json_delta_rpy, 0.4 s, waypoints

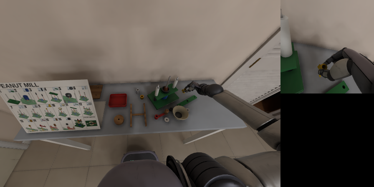R 508 -348 59, 21 42 -88, 89 -46 -1, 5, tips 13 27 105, 13 51 105, 6 37 53, -9 36 47. Base. Head -4 54. Camera 123 -8 574, 59 -4 -81, -7 -100 0

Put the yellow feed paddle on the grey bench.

{"arm": {"position": {"x": 4.7, "y": -5.6, "z": -34.0}, "rotation": {"roll": 0.0, "pitch": 0.0, "yaw": -0.8}, "grip": 0.00, "thumb": {"thumb_x": 0.4, "thumb_y": 13.5, "thumb_z": -4.1}, "index": {"index_x": 2.0, "index_y": -12.5, "index_z": -3.7}, "middle": {"middle_x": 0.0, "middle_y": 0.0, "middle_z": -0.1}, "ring": {"ring_x": 0.1, "ring_y": -0.9, "ring_z": 0.8}}, "base": {"forward": -0.4, "left": -0.2, "turn_left": 0.0}}
